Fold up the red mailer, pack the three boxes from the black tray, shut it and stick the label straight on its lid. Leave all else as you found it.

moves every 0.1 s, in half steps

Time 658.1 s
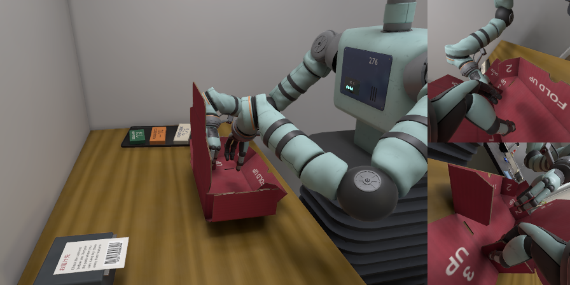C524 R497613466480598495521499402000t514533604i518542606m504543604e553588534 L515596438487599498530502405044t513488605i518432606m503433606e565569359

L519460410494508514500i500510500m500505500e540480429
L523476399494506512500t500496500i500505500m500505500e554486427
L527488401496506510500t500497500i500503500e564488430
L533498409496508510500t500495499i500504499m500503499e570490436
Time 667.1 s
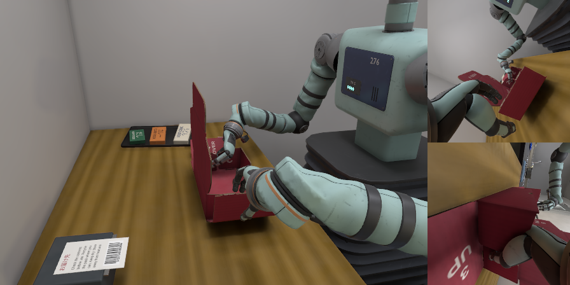C524 R499613464427567486519501402000t513532604i517541605m502541604e581601533 L515584373470589535508539408048t513491604i518430605m504430605e597565330

hold
hold
L498498504
hold
L498498504
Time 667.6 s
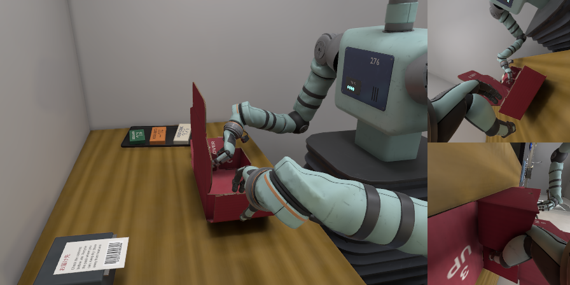C524 R499613464427567486519501402000t513532604i517541605m502541604e581601533 L514584374471589535508539408048t513491604i518430605m504430605e597565330

hold
hold
L504524504510502500500
L504550506520504503500
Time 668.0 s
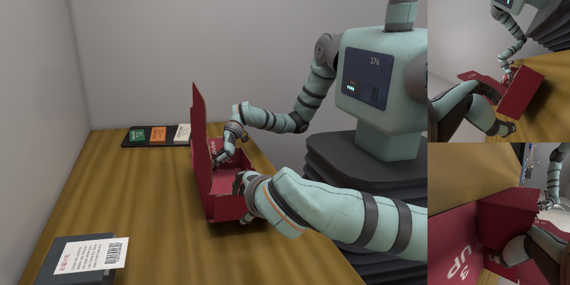C524 R499613464427567486519501402000t513532604i517541605m502541604e581601533 L515588374471587540507544410048t513491604i518430605m504430605e597566331

L500554504526506507500
L496546506530506507500
L493534520530506505500
L491516536526506505500e481538541
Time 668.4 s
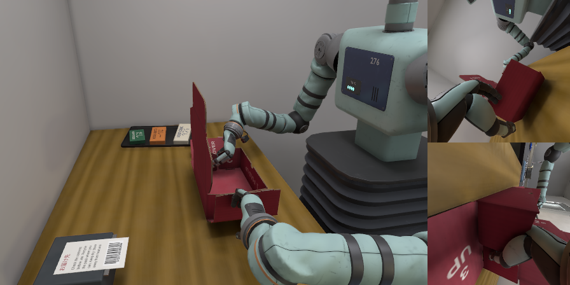C524 R499613464427567486519501402000t513532604i517541605m502541604e581601533 L513597377469574560500563422048t513491604i518430605m504430605e596576338

L489498554524506505500e479538545
L486488566522506505500
L484492572522506505500
L484500572522504505500e476538559
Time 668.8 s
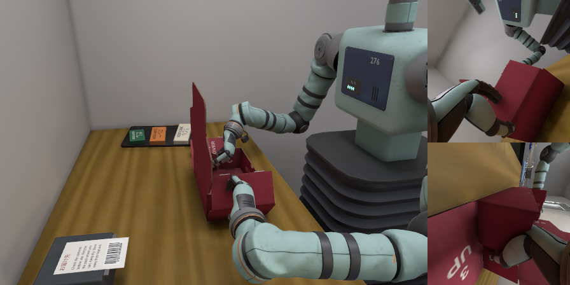C524 R499613464427567486519501402000t513532604i517541605m502541604e581601533 L510596392470561573494575434048t513491604i518430605m504430605e591583348

L484506574510502502500i500500501e482536558
L486508574496500500500
L490506558482496497500
L495504540472492495500
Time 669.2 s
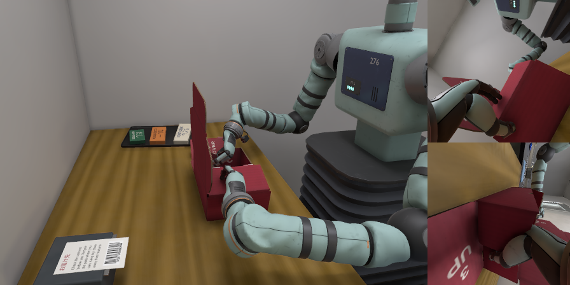C524 R499613464427567486519501402000t513532604i517541605m502541604e581602533 L508598405470566569496571430048t513491604i518429606m504430605e588589357

L497504534468492493500
L497504534466492493500
L497508528466490493500
L500512518466490493500
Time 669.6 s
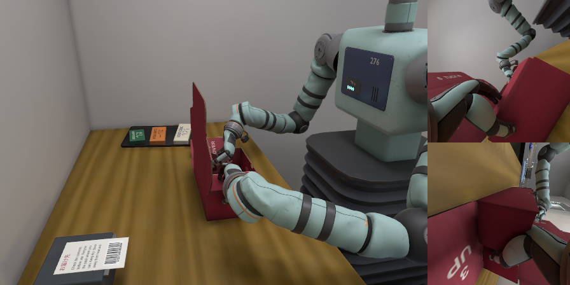C524 R499613464427567486519501402000t513532604i517541605m502541604e581602533 L507601410470582548505552414049t512492604i518430606m504430605e588587354

L500518510472494495500
L500524508480496497500i500501499
L500528504
L502526502500500500500i500502499
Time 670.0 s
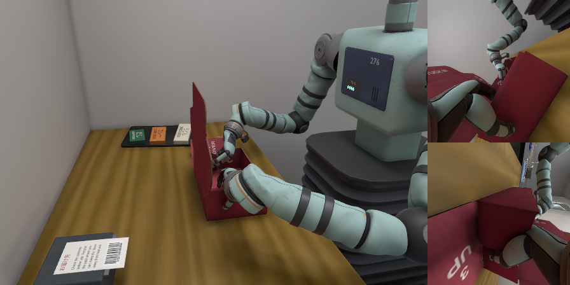C524 R499613464427567486519501402000t513532604i517541605m502541604e581602533 L507606411470588537508541409050t512492604i518429605m504430605e588586353

L500516502t501498501i500502500
hold
hold
Lt501497500
Rt504532482i498478488m503492495 L500500502t500494499i500506500m500502499
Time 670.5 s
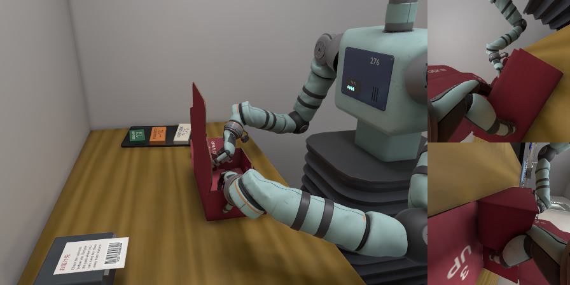C524 R499613464427567486519501402000t513532604i517541605m502542604e581602533 L507608410470588538508542409049t513492605i518430605m504430605e588587354

R500500500498500504500t505536478i497475485m503490494 L502502502494498502500t501480497i500514499m500507499
R500492500500500500500t505537477i497474484m502489493 L504504500488496506500t503466492i500523496m500512498
R502490498 L504504500484496508500t504461487i499525494m500513497
Re506502492 L506502498482496509500t503469488
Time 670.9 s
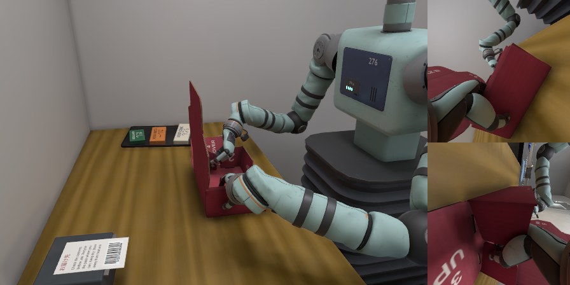C524 R499612464428568487519501402000t514532604i518542605m503540604e580601533 L507609410466590528509533406018t513473602i517443604m504442603e590587353

R506496498 L508500496482494511500t503470486i499525491m500513497
R506496496t504537476m501492495 L508500496482494511500t504475488i500524490m500512497
R504498494 L506502496482494511500t505477489i500522491m500511498
L506504496484494512500t505475487i500519492m500508498
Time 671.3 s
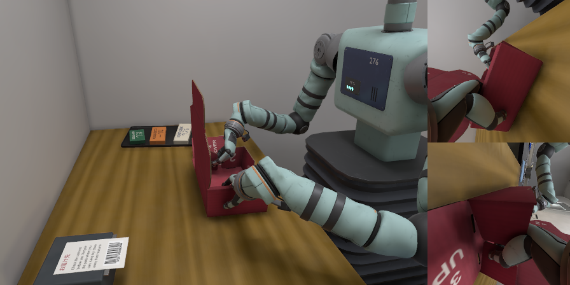C524 R499611464427567486519501402000t515532604i518542605m506540604e581602532 L508610408457589514511520403004t511468601i515452602m504451602e593587352

R502500496 L506506492488496512500t506474486m500508498
L506506488490498510500t506472485i501520491m500509497
R504498498 L504506490494498506500t506471484i499522489m501510496
L504506492m501511495
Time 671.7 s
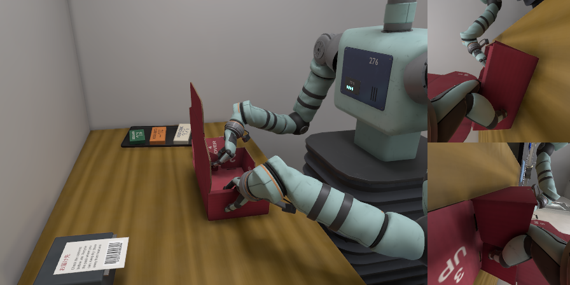C524 R500612463427567486519501402000t515532604i518542605m507541604e581602531 L509611406452587507512515402003t512467602i517452604m504451603e596588351

hold
Rm498490494
hold
hold
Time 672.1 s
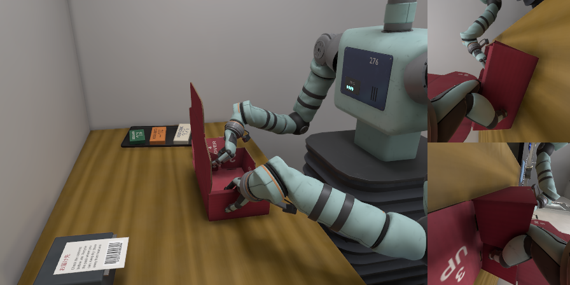C524 R500612463427567486519501402000t514533604i518542605m502541604e581602531 L509611406452587507512515402003t512467602i517452604m504451603e596588351

hold
L502512504498496500500t505474487i499520490
L504520508498492500500t504480491i500517493m500509496
L504524506498490500500t504481492i499513495m500506498
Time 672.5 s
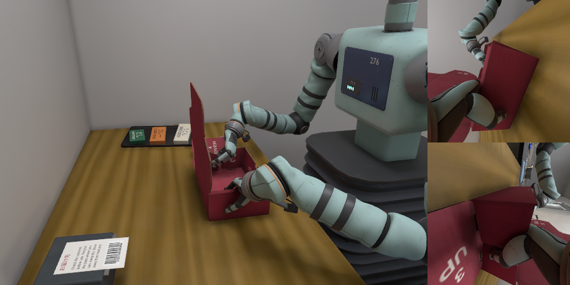C524 R500612463427567486519501402000t514533604i518542605m502541604e581602531 L509612406451587505516515402003t510469602i514453603m504452603e597589352

L502526502496488498500t504484494i500511496m500505499
L500526498494488498500t505485495i503509497m500504499
L500524496496490498500t506487496m500504499
Rt503536477m503490493 L500522496t506488496i501508497
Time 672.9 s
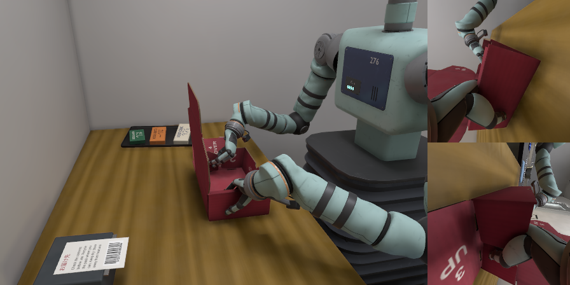C524 R500612463427567486519501402000t514533604i518542605m502541604e581602531 L510613406452588499524512404004t508469603i517453604m503451604e598591353

L500520496498498500500t506489496i500507497
Lm500503499
R500498498 Lt506490497
Lt504493498i500505498m500503499
